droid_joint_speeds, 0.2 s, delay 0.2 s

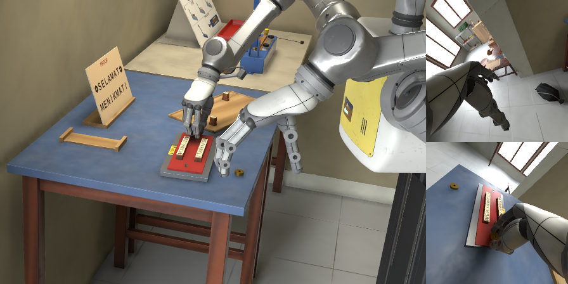R joints 35 106 -81 116 -30 19 92, 412 -421 42, 0 1 -100, 62 78 1, 18, tips 16 33 135, 26 69 136, 7 65 135, -11 46 60. L joints 33 133 -27 144 94 -40 53, 446 399 333, 0 0 -100, -100 0 0, 104, tips 9 10 133, 25 -112 135, 6 -113 135, -11 -113 131. Torso joints 679. Base. Camera 723 1407 815, -18 -90 -40, -98 15 9

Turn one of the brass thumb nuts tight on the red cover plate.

[0.00, 0.00, 0.00, 0.00, 0.00, 0.00, 0.00, 0.71, -0.007, -0.035, 0.000, -0.005, 0.027, 0.000, 0.000, 0.034, 0.001, 0.000, -0.008, 0.019, 0.00, 0.00, 0.01, 0.00, 0.00, 0.00, 0.00, 0.00, 0.000, 0.000, 0.000, 0.000, 0.000, 0.000, 0.000, 0.000, 0.000, 0.000, 0.000, 0.000, 0.000, 0.000, 0.000, 0.00]
